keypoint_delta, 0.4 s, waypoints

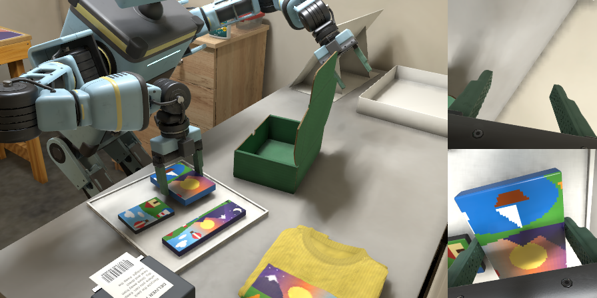R -82 558 827, 12 99 -10, 71 -1 70, 94. L 381 398 1137, 55 69 -47, 72 -68 -15, 72. Base. Camera 591, 1 49 87, 100 -3 0

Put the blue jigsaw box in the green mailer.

R531426513513501499491500506 L501499501 B500500500
